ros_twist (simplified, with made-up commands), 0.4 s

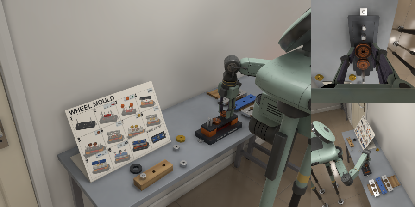R 525 -132 104, 0 0 -100, -100 0 0, 42. Base. Camera -223 896 865, 67 -54 -50, -62 -78 0

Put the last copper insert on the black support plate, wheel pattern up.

twist: {linear: {x: 0.000, y: 0.000, z: -0.022}, angular: {x: 0.00, y: 0.00, z: 0.00}}
gripper: {position: 0.034}
cmd_vel: {linear: {x: 0.000, y: 0.000}, angular: {z: 0.000}}
